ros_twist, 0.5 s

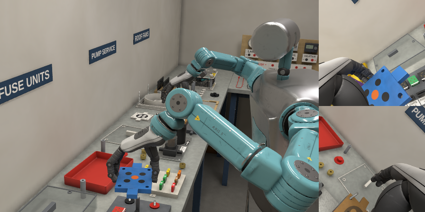R 416 -373 208, 0 0 -100, 99 -13 0, 96, tips 15 -12 123, 24 105 124, 6 106 125. L 535 373 250, 0 0 -100, -100 0 0, 78, tips 15 -2 124, 24 -95 126, 7 -96 125. Base. Camera 477 1170 699, 1 -95 -32, -100 -2 4

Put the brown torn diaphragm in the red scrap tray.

right_twist: {linear: {x: -0.015, y: -0.020, z: -0.016}, angular: {x: 0.01, y: -0.01, z: 1.59}}
right_gripper: {position: 0.096}
right_thumb: {thumb_x: 0.000, thumb_y: 0.000, thumb_z: 0.000}
right_index: {index_x: 0.000, index_y: 0.000, index_z: 0.000}
right_middle: {middle_x: 0.000, middle_y: 0.000, middle_z: 0.000}
left_twist: {linear: {x: 0.000, y: 0.000, z: 0.000}, angular: {x: 0.00, y: 0.00, z: 0.00}}
left_gripper: {position: 0.064}
left_thumb: {thumb_x: 0.000, thumb_y: 0.000, thumb_z: 0.000}
left_index: {index_x: 0.000, index_y: 0.000, index_z: 0.000}
left_middle: {middle_x: 0.000, middle_y: 0.000, middle_z: 0.000}
cmd_vel: {linear: {x: 0.000, y: 0.000}, angular: {z: 0.000}}
